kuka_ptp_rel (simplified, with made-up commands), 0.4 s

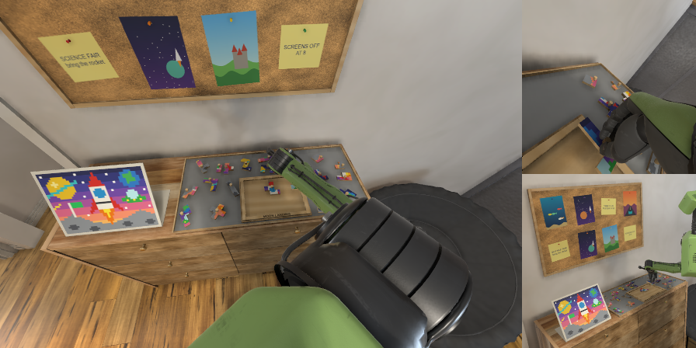R joints -1 38 103 -109 104, 371 -469 67, 4 -4 -100, -26 -97 3, 4, tips 15 37 124, 24 55 125, 6 58 125, -10 40 62. Torso joints 914. Base. Head -40 52. Camera 108 -48 712, 47 -39 -79, -64 -77 0

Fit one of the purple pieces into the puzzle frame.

PTP_REL {A1 0.06, A2 -1.02, A3 -2.28, A4 2.13, A5 0.14}
GRIP(0.0)
